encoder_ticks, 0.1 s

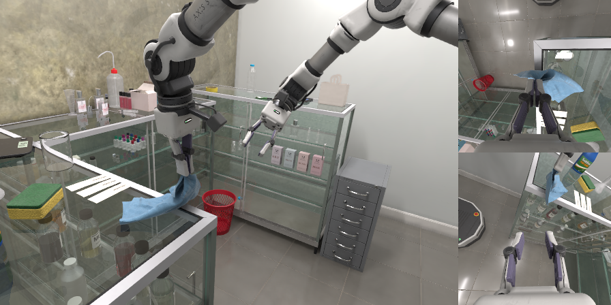R joints 119 10 79 56 -60 17, 652 -162 1088, 6 77 -63, 88 25 40, 40. L joints 123 -14 69 22 -53 0, 668 83 1101, 1 -17 -99, -2 99 -17, 2. Torso joints 789. Camera 275 469 1346, 55 -75 -36, -79 -60 5
3397,2160,2942,2684,1368,2238,40,3453,1887,2829,2296,1443,2048,2,789

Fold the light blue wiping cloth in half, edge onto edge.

3323,2141,2887,2794,1305,2296,40,3453,1888,2829,2297,1442,2047,0,789
